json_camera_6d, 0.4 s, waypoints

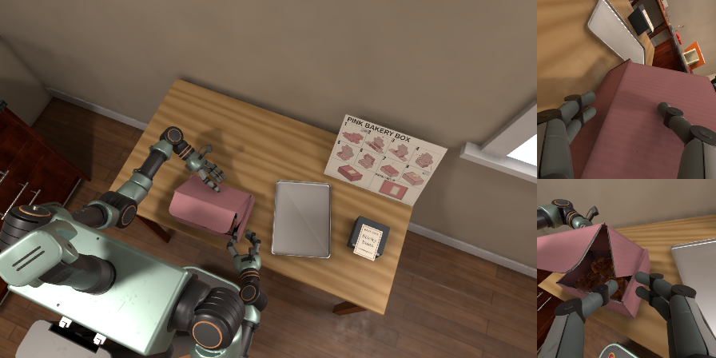R -90 196 1281, -19 -68 71, 96 2 27, 23, tips 0 -21 146, 12 19 146, -12 20 147. L -185 15 1387, 68 68 27, -1 37 -93, 86, tips 0 52 145, 12 -50 146, -12 -51 147. Base. Camera 2208, 1 -37 -93
{"right": {"position": [-0.090, 0.196, 1.281], "rotation": [0.195, -0.736, -0.648, 0.962, 0.015, 0.272], "gripper": 0.023, "thumb": [0.000, -0.021, 0.146], "index": [0.012, 0.019, 0.146], "middle": [-0.012, 0.020, 0.147]}, "left": {"position": [-0.185, 0.015, 1.387], "rotation": [0.733, -0.628, -0.261, -0.009, 0.374, -0.927], "gripper": 0.086, "thumb": [0.000, 0.052, 0.145], "index": [0.012, -0.050, 0.146], "middle": [-0.012, -0.051, 0.147]}, "base": [0.000, 0.000, 0.000]}

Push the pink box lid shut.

{"right": {"position": [-0.113, 0.232, 1.223], "rotation": [0.086, -0.737, -0.670, 0.935, -0.171, 0.309], "gripper": 0.023, "thumb": [0.000, -0.020, 0.146], "index": [0.012, 0.020, 0.146], "middle": [-0.012, 0.020, 0.147]}, "left": {"position": [-0.184, 0.016, 1.387], "rotation": [0.734, -0.626, -0.264, -0.010, 0.378, -0.926], "gripper": 0.087, "thumb": [0.000, 0.052, 0.145], "index": [0.012, -0.051, 0.146], "middle": [-0.012, -0.050, 0.146]}, "base": [0.000, 0.000, 0.000]}
